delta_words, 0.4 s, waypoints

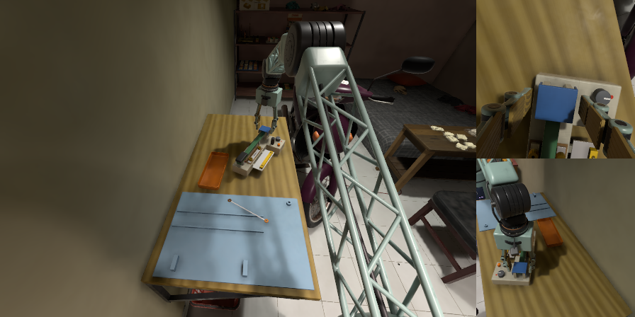R 163 635 970, 0 100 0, 87 0 -50, 80. Camera 760, 0 68 74, 100 0 0

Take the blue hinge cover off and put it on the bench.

R down 5 near 1 tipaway 0
